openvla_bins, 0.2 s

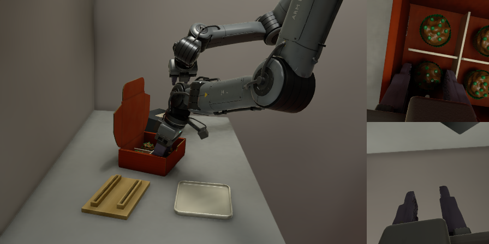R -14 -154 1408, -13 35 93, -99 5 -15, 34. L -73 106 1117, -38 84 38, 32 -27 91, 48. Base. Camera 475, 6 -95 -30

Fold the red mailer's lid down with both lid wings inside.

128 128 128 128 128 128 93 129 112 123 128 128 128 129 128 128 128
